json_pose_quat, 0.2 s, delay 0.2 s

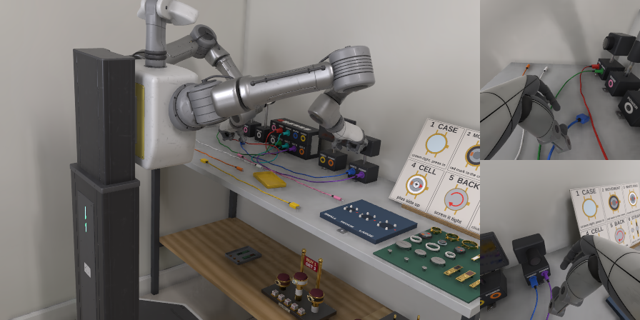R 646 -280 146, 40 42 -81, 72 -70 0, 22, tips 15 24 122, 17 77 124, 7 47 80, -11 44 71. L 593 263 41, 56 17 -81, 30 -95 0, 16, tips 16 -28 122, 18 -74 123, 6 -47 80, -11 -43 72. Base. Camera -718 -1358 655, 60 73 -32, 78 -62 6
{"right": {"position": [0.646, -0.280, 0.146], "rotation": [0.120, -0.878, -0.369, -0.281], "gripper": 0.022, "thumb": [0.015, 0.024, 0.122], "index": [0.017, 0.077, 0.124], "middle": [0.007, 0.047, 0.080], "ring": [-0.011, 0.044, 0.071]}, "left": {"position": [0.593, 0.263, 0.041], "rotation": [0.045, -0.941, -0.145, -0.303], "gripper": 0.016, "thumb": [0.016, -0.028, 0.122], "index": [0.018, -0.074, 0.123], "middle": [0.006, -0.047, 0.080], "ring": [-0.011, -0.043, 0.072]}, "base": [0.000, 0.000, 0.000]}

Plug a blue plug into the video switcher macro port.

{"left": {"position": [0.598, 0.265, 0.042], "rotation": [0.043, -0.942, -0.174, -0.285], "gripper": 0.018, "thumb": [0.016, -0.027, 0.122], "index": [0.018, -0.074, 0.124], "middle": [0.007, -0.047, 0.081]}}
